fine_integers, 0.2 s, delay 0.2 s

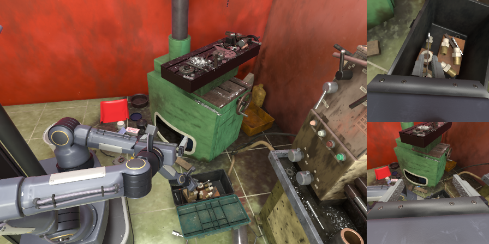R 430 -149 815, 54 77 -35, 84 -54 9, 110. L 676 71 111, 68 15 -72, 21 -98 -1, 17. Camera 306 -620 1320, 26 70 -67, 94 -33 3
42996,-14896,81467,-19383,-11310,-14178,11000,67558,7070,11125,-28197,-2993,-11361,1672

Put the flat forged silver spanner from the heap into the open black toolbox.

42999,-14898,81460,-19385,-11322,-14185,11000,65781,6688,19210,-28201,-2969,-11363,1672
